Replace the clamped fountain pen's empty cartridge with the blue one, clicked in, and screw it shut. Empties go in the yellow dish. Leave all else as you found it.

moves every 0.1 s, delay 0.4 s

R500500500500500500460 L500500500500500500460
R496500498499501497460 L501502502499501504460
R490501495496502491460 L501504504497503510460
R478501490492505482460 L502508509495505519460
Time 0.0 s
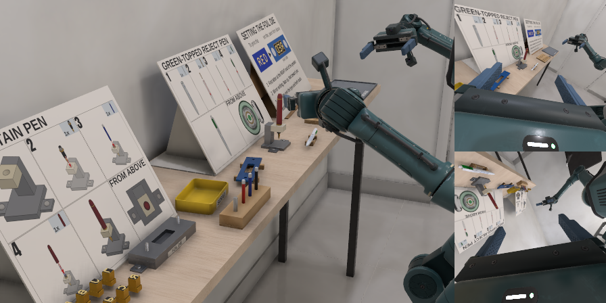C520 R606592685447520418580480443110e699610704 L543590568492516598599494509110e606613478

R467501486489507472462 L503513513493508529500
R464501484488508470500 L504515514492510531500
R469501486489509474500 L503512512493509527500
R473501488490509477500 L503510510495508523500
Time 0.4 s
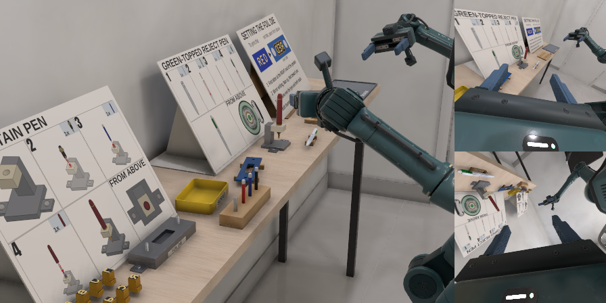C520 R603592684447522418577471443081e698609705 L543591569493518598600504506082e606614478

R475501490491508478500e478484511 L503509509496507521500
R472501489490509477500e468510504 L503511511495508523500
R465502485488512472500e457524500 L504514516494511529500
R460503482489514468500e449518500 L505516519493514534500
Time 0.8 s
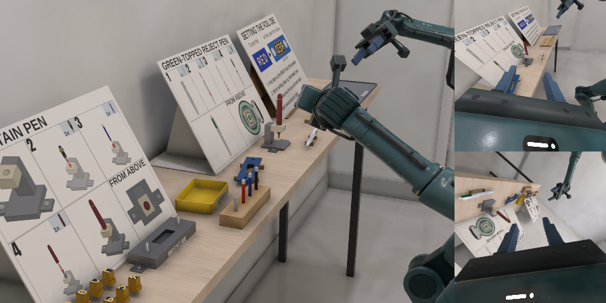C520 R590593677448530420551436443048e692593715 L545596574496525597590544492056e603616482

R460504482497512470500 L506518521492516538500
R462504483507510474500 L507518523492518541500
R463505485514508477500 L507516522492520543500
R463505486517508479500 L506514521492521543500
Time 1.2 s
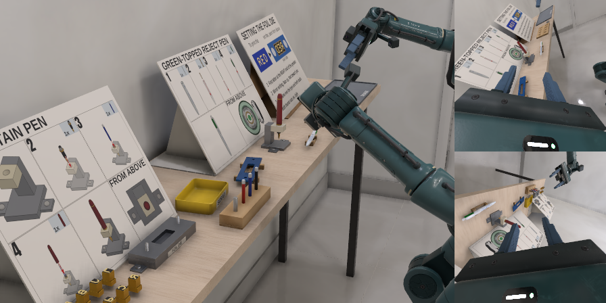C520 R577593672450537422515415450048e679594718 L546601580499532595565572477056e600618485

R464505486518508480500 L506513520493522542500
R465504487518509480500 L506512520493523541500
R465504487518509480500e440468474 L506510519493523541500
R465504487519509481500 L505509518493524541500
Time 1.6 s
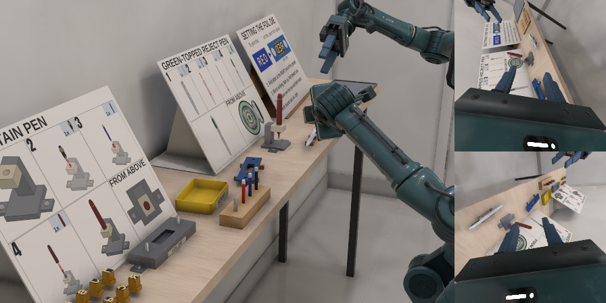C520 R563595666457558431481420444048e654593717 L549608588501541591514590459056e595621491

R466506487520510483500 L505508518493525540500
R468510488520510484500 L504508518493525540500
R476520492520510484500 L504506517493526540500
R484528496519510486500 L504505516492526540500e486497514
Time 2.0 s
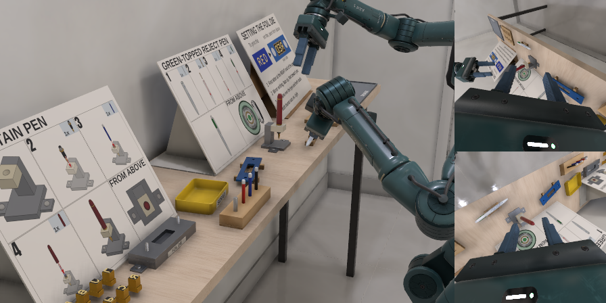C520 R546598660474587457450450429048e628583709 L551613597501553585441569458056e589621496

R493527500515508490500 L504504516492526539500
R499519501510505493500 L504503517492527538500
R501510501505503497500 L503502516491528538500
L503501515491528538500
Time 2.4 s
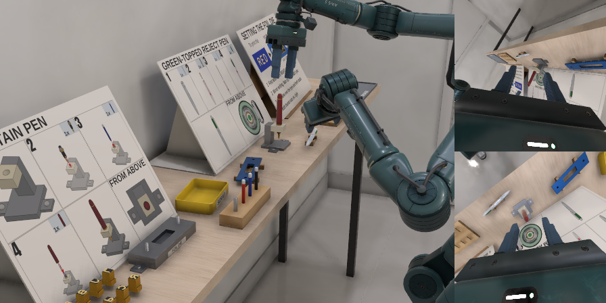C520 R534603656492599487432485428048e607571691 L553617605498562578403518483056e583619501

L503500515491528538500
L502499515490528538500
L502498515489528537500
L502497514489528536500
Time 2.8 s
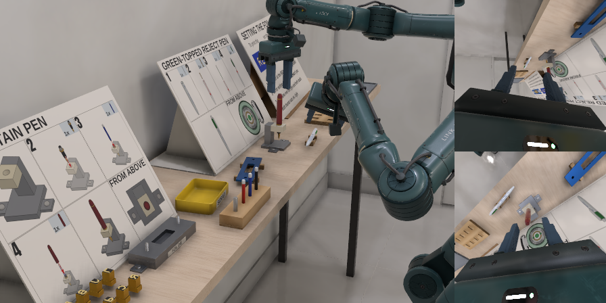C520 R533610656500600500426500432048e602570682 L554618611491569572410464523056e576617507

L502496514488527536500
L502494514488527537500
L503493514487527537500
L502492512485527536500
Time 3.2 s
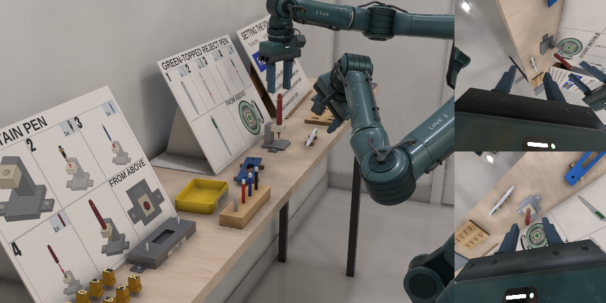C520 R533610656500600500426500432048e602570683 L555618618481572567456433560056e570612513

L502492511485527536500e488482517
L501492511485526535500
L502493509485524533500
R500500500 L502493508486520530500
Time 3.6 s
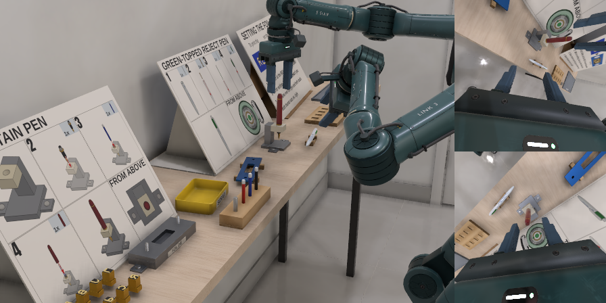C520 R533610656500600500426500432048e602570683 L556616623468571563520440578056e563605519

L501495506489515522500
L500496504493509513500
L500498502496504506500
L500500500498502503500
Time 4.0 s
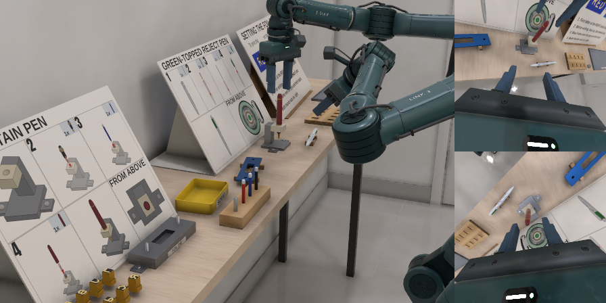C520 R533610656500600500427500432048e602571683 L557612627457567561568480570056e558597525

L500500500
hold
hold
hold
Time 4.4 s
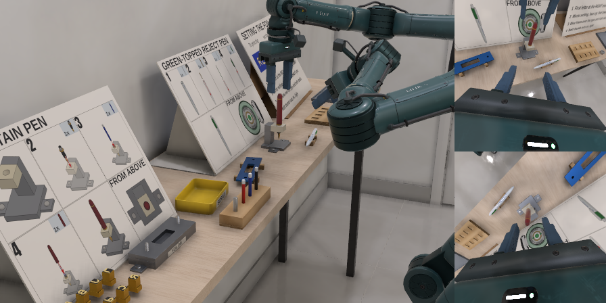C520 R533610656500600500427500432048e602571683 L557611629452564560578500563056e556592528

Re500489501
Re501483502
Re502477503
R500499501500500500500e502480502
Re500490500
hold
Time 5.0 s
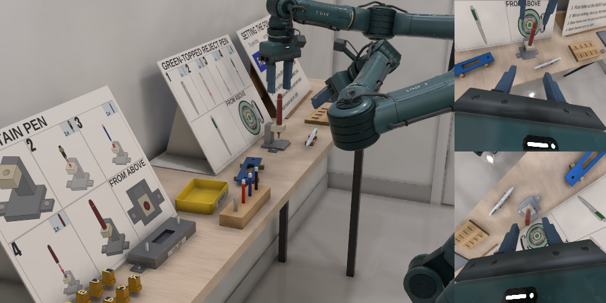C520 R533610656500600500427500432048e602570683 L557611629452564560578500562056e556592528

hold
hold
R500502501500506500494
R501505502500515500500
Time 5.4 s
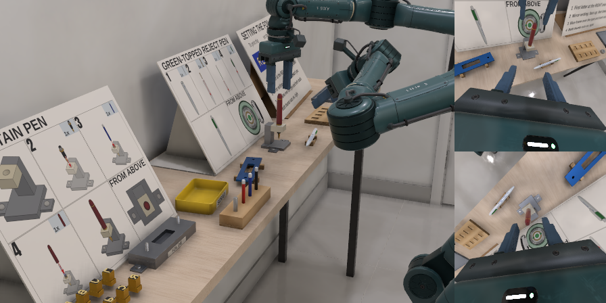C520 R533610656500600500427500432048e603563683 L557611629452564560578500562056e556592528

R502511504500527500500
R503515504500537501500
R502520502500547501500
R500523501500553500500
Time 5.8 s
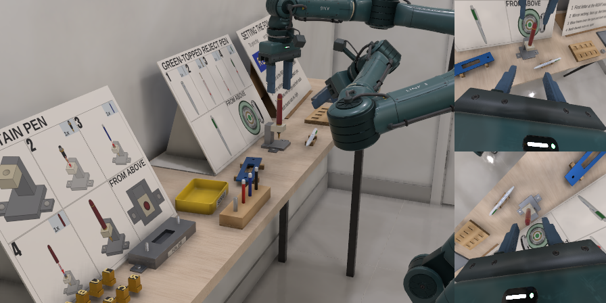C520 R533611656500600500425500434048e603563683 L557611629452564560578500562056e556592528

R500524500499556500500
R500524500500556500500
R500521500500551500500
R500518500500543501500
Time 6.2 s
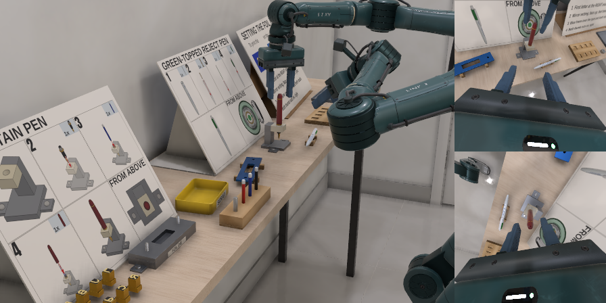C520 R534616657500600500402500479042e604566686 L557611629452564560578500562056e556592528

R500512500500530501500
R500507500500519500500
R500503500500510500500
hold
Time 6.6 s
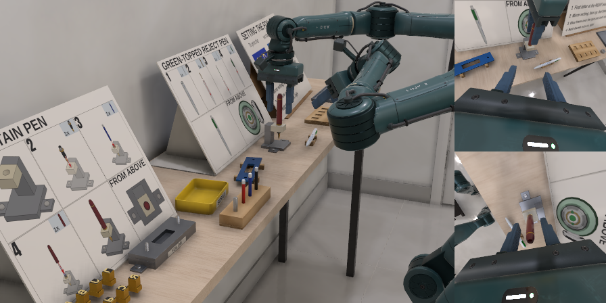C520 R534626657501600500416500554042e603571685 L557611629452564560578500562056e556592528

hold
R500500500
hold
hold
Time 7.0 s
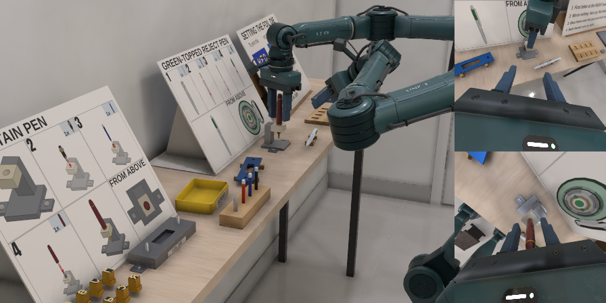C520 R534630657500600500437500578042e603572685 L557611629452564560578500562056e556592528

R500499500499501500482
R500497500499501499467
hold
hold
hold
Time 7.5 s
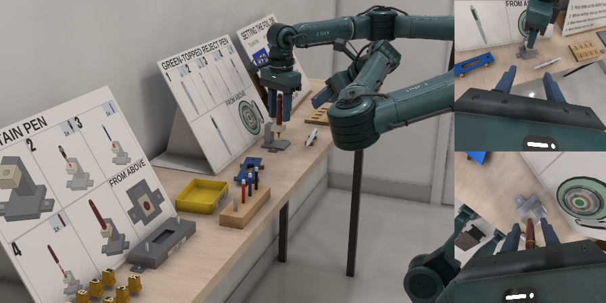C520 R534630657500600500438500578040e604573686 L557611629452564560578500562056e556592528

hold
hold
R500500500500496500500
R500500500500475500500
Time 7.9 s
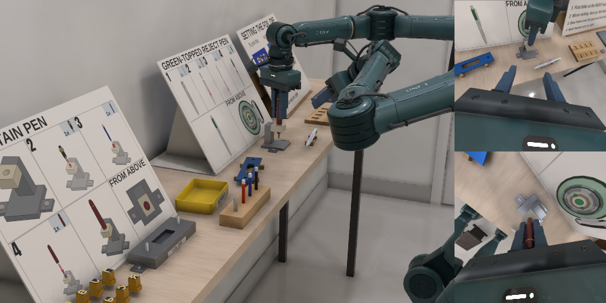C520 R534629657501600499438501579014e603572685 L557611629452564560578500562056e556592528

R500500500500452500500
R500500500500440500500
R500500500500438500500
R500500500499438500500
R500500500499437500500
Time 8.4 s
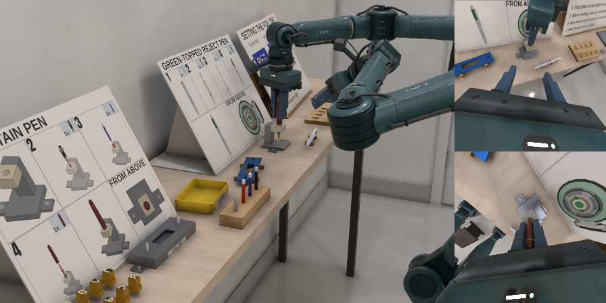C520 R534629657501600500428501569014e603572685 L557611629452564560578500562056e556592528

R500500499500437500500
R500500499500437500500
R500500500500438500500
R500500500500438500500
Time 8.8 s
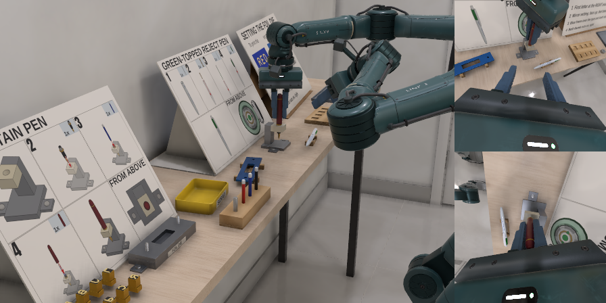C520 R534629657501600499401500489014e604572686 L557611629452564560578500562056e556592528

R500500500500437499500
R500500500500437499500
R500500500500437500500
R500500500500437500500
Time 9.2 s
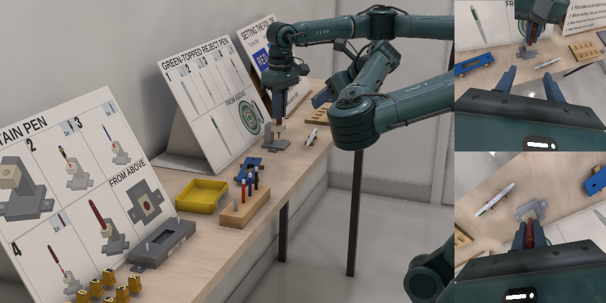C520 R534629657500600500447500415014e604572686 L557611629452564560578500562056e556592528

R500500500500438499500
R500500500500438499500
R500500500500437500500
R500500500500437500500
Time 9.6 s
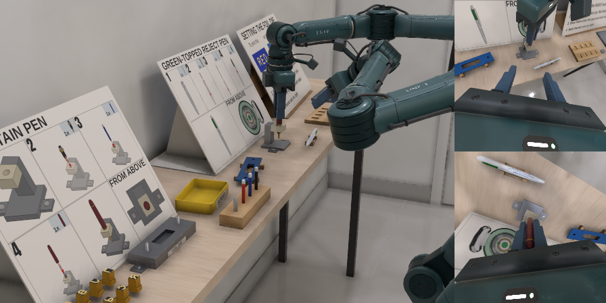C520 R534629657500600499533499406014e604572686 L557611629452564560578500562056e556592528

R500500500500438500500
R500500500500438500500
R500500500500437500500
R500500500500437500500
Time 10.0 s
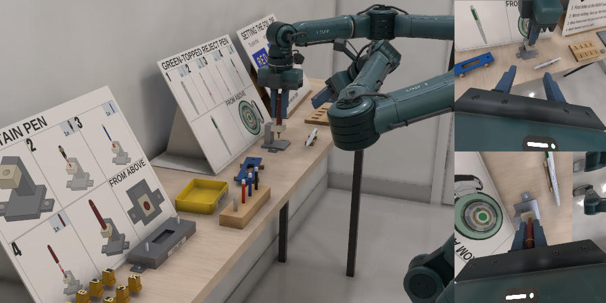C520 R534629657500600499595499467014e604572685 L557611629452564560578500562056e556592528

R500500500500437500500
R500500500500438500500
R500500500500438500500
R500500500500441500500
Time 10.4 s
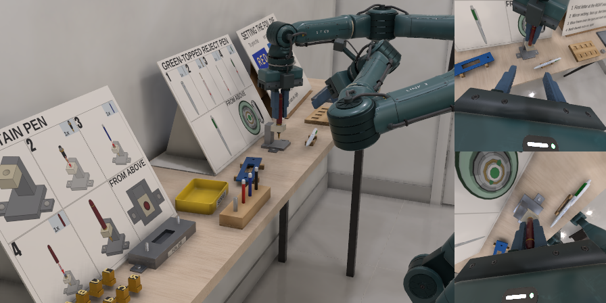C520 R534629657500600499584500554014e604572686 L557611629452564560578500562056e556592528

R500500500500462500500
R500500500500485500500
hold
hold
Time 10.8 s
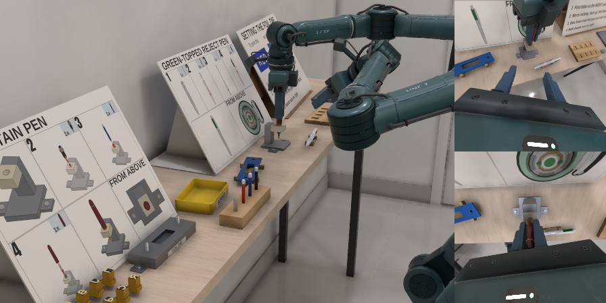C520 R534629657501600499511501599014e604572686 L557611629452564560578500562056e556592528

R500500500500500500510
R500500500500500500507
hold
hold
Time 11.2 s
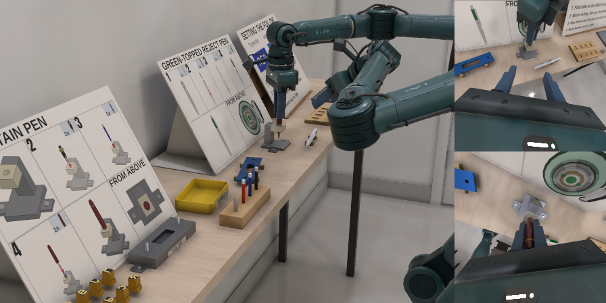C520 R534629657501600499477501597014e604572686 L557611629452564560578500562056e556592528

R500500500500504500500
R500500500500525500500
R500500500500548500500
R500500500500560500500
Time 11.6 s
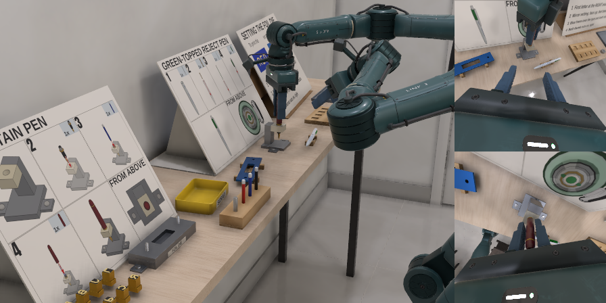C520 R534629657501600499477501597021e604572686 L557611629452564560578500562056e556592528

R500500500500562500500
R500500500500563500500
R500500500500563500500
R500500500500563500500
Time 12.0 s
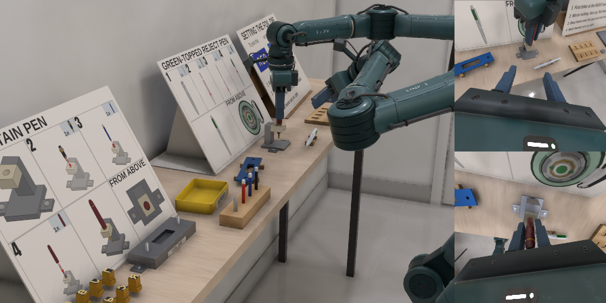C520 R534629657501600499511501599021e604572686 L557611629452564560578500562056e556592528

R500500500500563500500
R500500500500562500500
R500500500500562500500
R500500500500563500500
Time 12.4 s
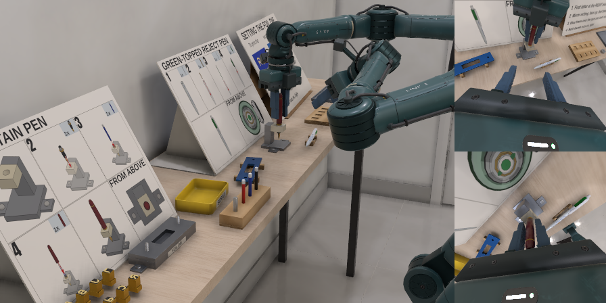C520 R534629657501600499578500563021e604572686 L557611629452564560578500562056e556592528

R500500500501563500500
R500500500501563500500
R500500500500562500500e501497501
R500500500500562500500
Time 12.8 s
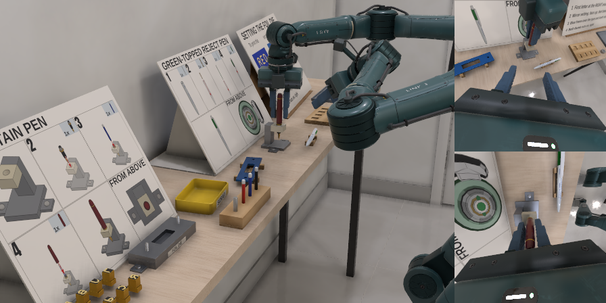C520 R534629657501600499595499467021e604572686 L557611629452564560578500562056e556592528

R500500500500563500500
R500500500500563500500
R500500500501562500500
R500500500501562500500
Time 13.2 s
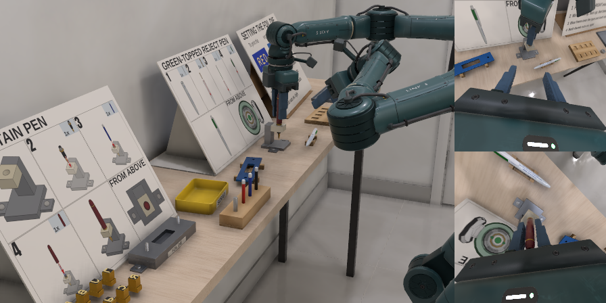C520 R534629657501600499533499406021e604572685 L557611629452564560578500562056e556592528

R500500500500563500500
R500500500500563500500
R500501500500563500500
R500500500500562500500
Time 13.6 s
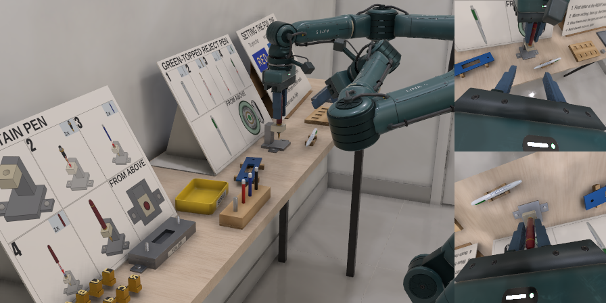C520 R534629657501600499456499410021e603572686 L557611629452564560578500562056e556592528

R500500500500562500500
R500500500500563500500
R500500499500559500497
R500500500500538500500
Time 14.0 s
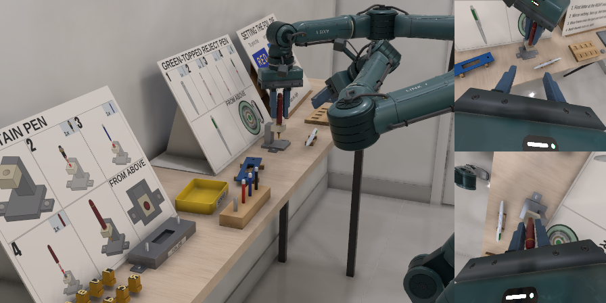C520 R534629657501600499401501490021e604572685 L557611629452564560578500562056e556592528

hold
R500500500500502500497
hold
R500500500500500500497
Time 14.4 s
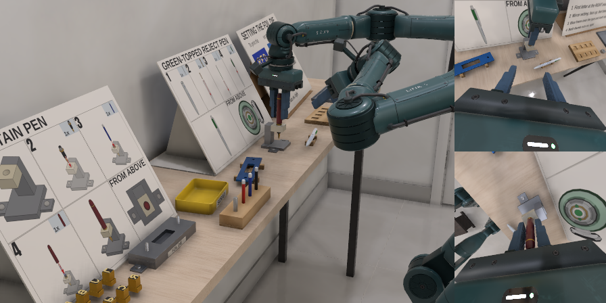C520 R534629657500600499429501570020e604572686 L557611629452564560578500562056e556592528

hold
hold
R500500500500500500496
R500500500500500500509
hold
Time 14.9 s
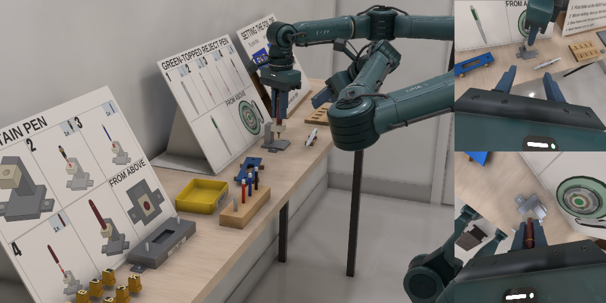C520 R534629657500600499438501579015e604572686 L557611629452564560578500562056e556592528

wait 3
R500500500500475500500
R500500500500450500500
R500500500500438500500
R500500500500438500500
R500500500500437500500
R500500500500437500500
R500500500500437500500
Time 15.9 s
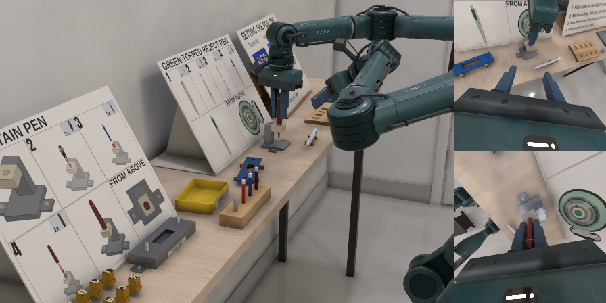C520 R534629657500600499416501554015e604572686 L557611629452564560578500562056e556592528

R500500500500438500500
R500500500500438500500
R500500500500438500500
R500500500500437500500
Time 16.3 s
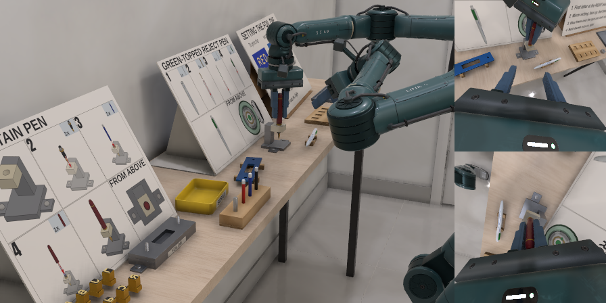C520 R534629657500600499406500467015e604572686 L557611629452564560578500562056e556592528

R500500500500437500500
R500500500500437500500
R500500500500437500500
R500500500500438500500
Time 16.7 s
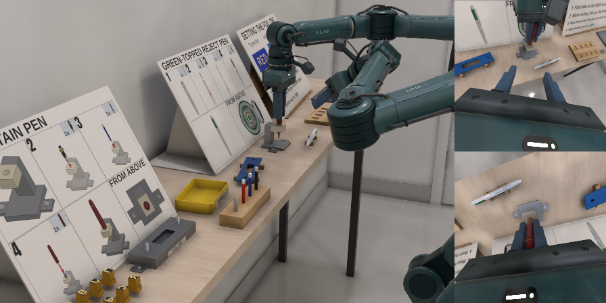C520 R534629657500600499467500406015e604572686 L557611629452564560578500562056e556592528

R500500500500438500500
R500500500500437500500
R500500500500437499500
R500500500500437499500
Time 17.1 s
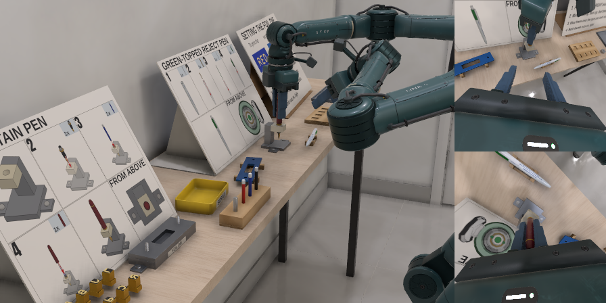C520 R534629657500600500544499410015e604572686 L557611629452564560578500562056e556592528

R500500500500437500500
R500500500500438500500
R500500500500438500500
R500500500500437500500
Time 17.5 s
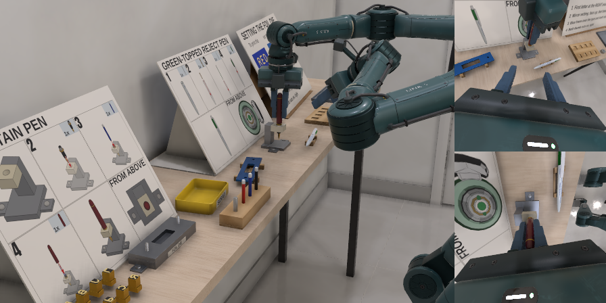C520 R534629657500600500598500478015e603572685 L557611629452564560578500562056e556592528

R500500500500437500500
R500500500500438499500
R500500500500442499500
R500500500500462500500
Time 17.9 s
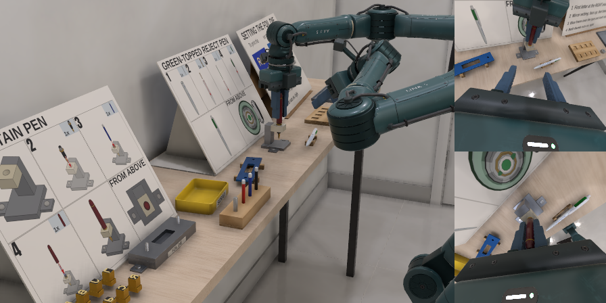C520 R534629657500600500570500571015e604572686 L557611629452564560578500562056e556592528

R500500500500485500500
hold
R500500500500500500500
R500500500500500500510
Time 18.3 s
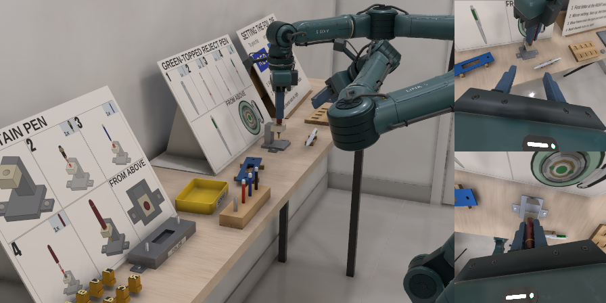C520 R534629657501600500490501600015e603572685 L557611629452564560578500562056e556592528

R500500500500500500506
hold
hold
R500500500500504500500
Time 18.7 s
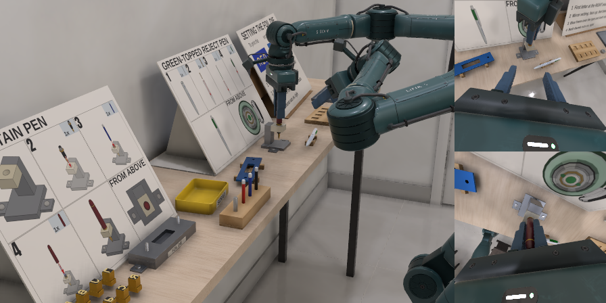C520 R534629657501600500477501597015e603572686 L557611629452564560578500562056e556592528

R500500500500525500500
R500500500500548500500
R500500500500560500500
R500500500500562500500
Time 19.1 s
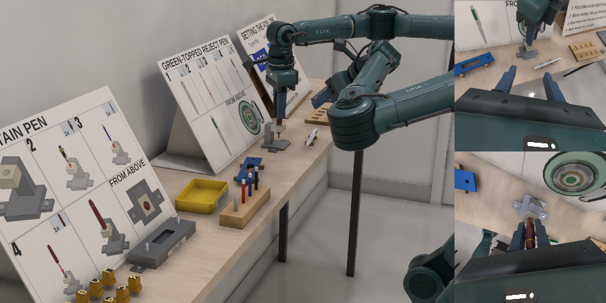C520 R534629657501600500477501597021e603572685 L557611629452564560578500562056e556592528

R500500500500563500500
R500500500500563500500
R500500500500563500500
R500500500500562500500
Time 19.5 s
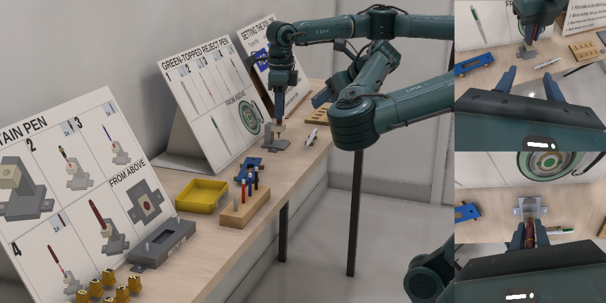C520 R534629657501600499533500595021e603572685 L557611629452564560578500562056e556592528

R500500500500562500500
R500500500501563500500
R500500500501563500500
R500500500500563500500
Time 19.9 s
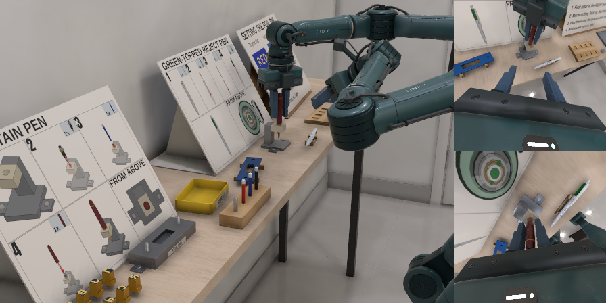C520 R534629657501600499594499533021e603572685 L557611629452564560578500562056e556592528

R500500500500562501500e500498501
R500500500500562500500
R500499500500563500500
R500500500500563500500
